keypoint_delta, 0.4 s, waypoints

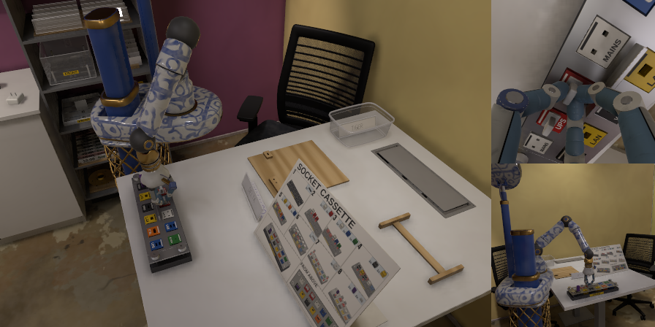R -294 893 889, 8 100 2, -94 8 -33, 4, tips 0 -13 146, 7 6 144, -5 6 144. Base. Camera 962, -1 64 77, 100 2 0

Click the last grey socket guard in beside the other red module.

R500509500496501499504500502t500513493i490493493m510491492 B500500500
